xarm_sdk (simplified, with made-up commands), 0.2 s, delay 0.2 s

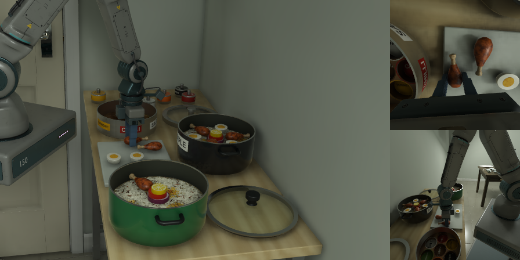R 343 235 28, 0 0 -100, 64 -77 0, 32. Base. Camera 886 -1059 668, -23 89 -39, 96 28 7
arm.set_servo_cartesian([343.4, 234.6, 27.5, -180.0, 0.2, 39.8])
arm.set_gripper_position(246)
base.move(0.0, 0.0, 0.0)

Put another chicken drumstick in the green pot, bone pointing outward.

arm.set_servo_cartesian([362.6, 211.2, 84.2, -180.0, 0.2, 39.8])
arm.set_gripper_position(230)
base.move(-0.1, 0.0, 0.0)
